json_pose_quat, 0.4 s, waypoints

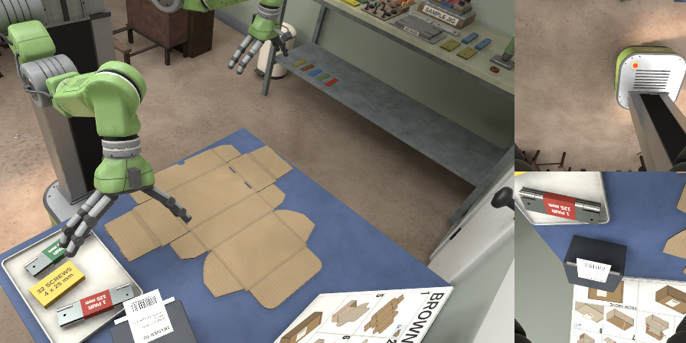R 676 -262 125, 44 -26 -86, 18 96 -20, 126, tips 18 -101 127, 18 102 129, -18 102 129, -18 -102 129. L 389 360 135, 0 0 -100, 0 -100 0, 126, tips 18 101 128, 18 -102 129, -18 -102 129, -18 102 129. Base. Camera 1033 -434 700, -41 58 -71, 71 69 16
{"right": {"position": [0.676, -0.262, 0.125], "rotation": [0.237, 0.063, 0.962, -0.119], "gripper": 0.126, "thumb": [0.018, -0.101, 0.127], "index": [0.018, 0.102, 0.129], "middle": [-0.018, 0.102, 0.129], "ring": [-0.018, -0.102, 0.129]}, "left": {"position": [0.389, 0.360, 0.135], "rotation": [0.000, -1.000, 0.000, 0.000], "gripper": 0.126, "thumb": [0.018, 0.101, 0.128], "index": [0.018, -0.102, 0.129], "middle": [-0.018, -0.102, 0.129], "ring": [-0.018, 0.102, 0.129]}, "base": [0.000, 0.000, 0.000]}

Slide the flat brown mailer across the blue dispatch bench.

{"right": {"position": [0.675, -0.262, 0.118], "thumb": [0.018, -0.089, 0.137], "index": [0.018, 0.089, 0.137], "middle": [-0.018, 0.089, 0.137], "ring": [-0.018, -0.090, 0.137]}, "left": {"position": [0.404, 0.348, 0.132], "rotation": [0.000, -0.988, 0.155, 0.001], "thumb": [0.018, 0.089, 0.138], "index": [0.018, -0.089, 0.137], "middle": [-0.018, -0.089, 0.137], "ring": [-0.018, 0.089, 0.137]}}
